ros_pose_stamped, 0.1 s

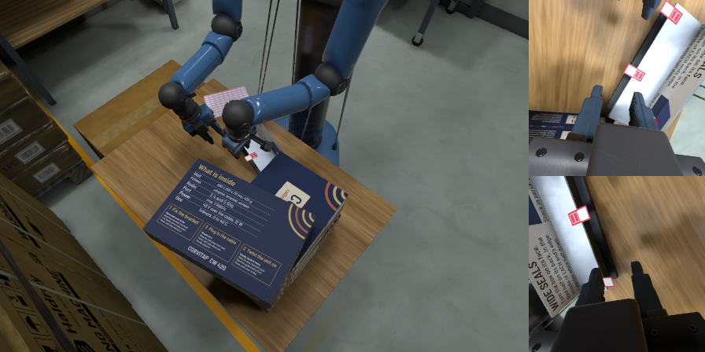R 406 -72 792, -29 32 -90, 78 -47 -42, 36. L 427 55 845, -15 -17 -97, -99 7 14, 36. Base. Camera 850 471 1694, -40 -31 -86, -59 80 -1
right_pose: {position: {x: 0.4062, y: -0.0720, z: 0.7922}, orientation: {x: -0.856, y: -0.467, z: 0.051, w: 0.216}}
right_gripper: {position: 0.0360}
left_pose: {position: {x: 0.4266, y: 0.0548, z: 0.8453}, orientation: {x: 0.682, y: -0.722, z: 0.009, w: 0.116}}
left_gripper: {position: 0.0360}
base: {forward: 0.0000, left: 0.0000, turn_left: 0.000}

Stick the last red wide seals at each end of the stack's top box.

right_pose: {position: {x: 0.3731, y: -0.0794, z: 0.7730}, orientation: {x: -0.840, y: -0.500, z: 0.079, w: 0.196}}
left_pose: {position: {x: 0.4098, y: 0.0404, z: 0.8019}, orientation: {x: 0.618, y: -0.774, z: -0.075, w: 0.114}}
base: {forward: 0.0000, left: -0.0001, turn_left: 0.000}
